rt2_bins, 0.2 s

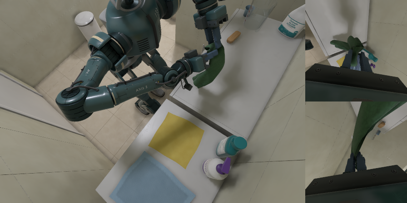R 437 2 411, 34 93 -14, -72 16 -68, 7. L 426 26 429, 54 -18 -83, 78 -28 56, 24. Base. Camera 543 -416 878, -33 25 -91, 78 61 -12

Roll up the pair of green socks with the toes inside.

0 128 128 128 125 119 129 255 127 129 131 129 131 128 172 128 128 128
